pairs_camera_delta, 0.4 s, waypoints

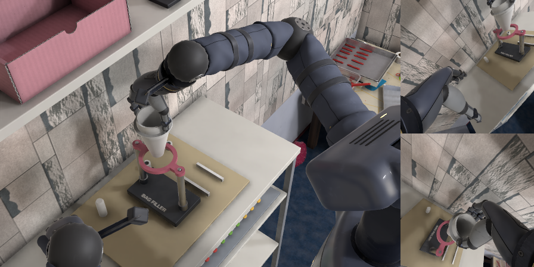R -105 -35 1033, 3 68 73, -76 -46 46, 65, tips 15 7 125, 21 87 126, 4 87 125, -13 82 122, -28 84 109. L -205 220 847, 3 68 73, 54 60 -58, 96, tips 15 12 123, 21 -106 124, 4 -106 125, -13 -107 122, -28 -104 102. Camera 1032, -3 -68 -73

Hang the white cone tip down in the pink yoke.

R: position x=+1 y=+42 z=+47 rotation rx=-0.7 ry=+0.1 rz=-0.1 grip=-15 thumb thumb_x=+0 thumb_y=+10 thumb_z=+0 index index_x=+0 index_y=-6 index_z=+0 middle middle_x=+0 middle_y=-5 middle_z=-1 ring ring_x=+0 ring_y=+0 ring_z=+0 little little_x=+0 little_y=+0 little_z=+0 | L: position x=+0 y=+0 z=+0
